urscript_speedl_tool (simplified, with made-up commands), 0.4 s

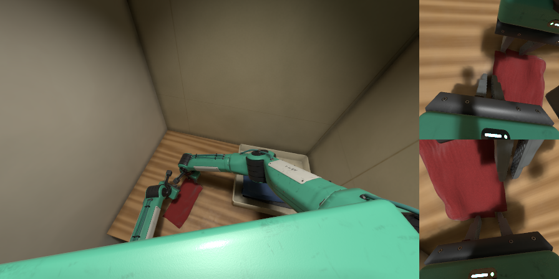R -103 890 397, 4 100 2, -87 2 49, 38. L -188 887 344, 25 85 46, 88 0 -48, 11. Base. Head -9 52. Camera 906, 0 79 62, 100 0 0

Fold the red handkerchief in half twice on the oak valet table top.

right: speedl(in_tool([0.000, 0.000, 0.009, 0.00, 0.00, 0.00]), a=5)
right: rq_move(167)
left: speedl(in_tool([0.000, 0.000, 0.006, 0.00, 0.00, 0.00]), a=5)
left: rq_move(230)
set_base([0.000, 0.000, 0.000])
set_head([0.00, 0.00])
